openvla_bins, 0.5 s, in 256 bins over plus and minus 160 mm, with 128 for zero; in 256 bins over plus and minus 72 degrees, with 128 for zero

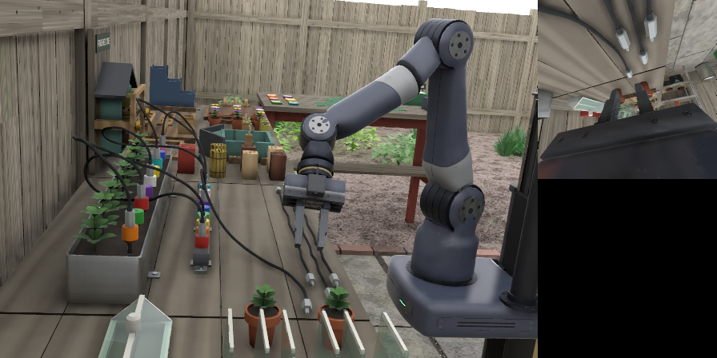R 72 111 1061, -11 88 -46, 99 13 2, 29. Base. Camera 472, 7 -96 -26

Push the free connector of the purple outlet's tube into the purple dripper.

130 157 113 122 135 124 68 128 128 128
